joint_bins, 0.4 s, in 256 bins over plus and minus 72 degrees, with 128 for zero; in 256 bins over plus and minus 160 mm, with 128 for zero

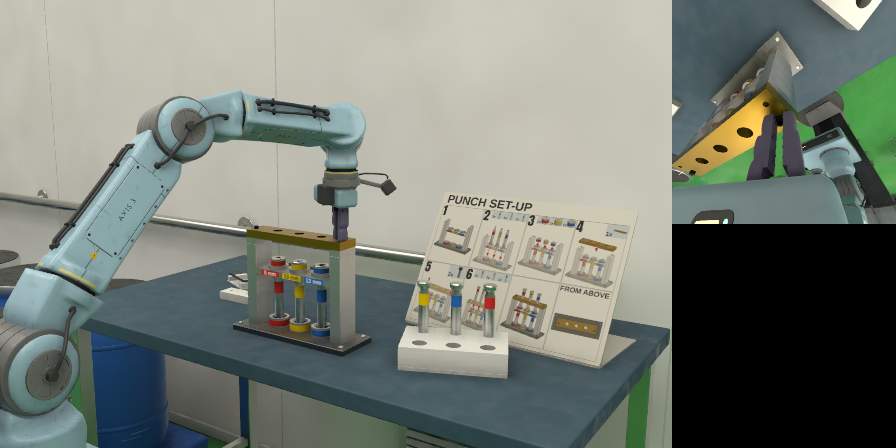R joints 0 38 -21 63 -17 98 158, 648 -109 225, 0 1 -100, -45 -89 -1, 8. Torso joints 376. Base. Camera -463 -901 497, 80 58 -18, 59 -81 0

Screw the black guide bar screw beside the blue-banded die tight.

128 128 128 128 129 127 128 65 128 128 128 128
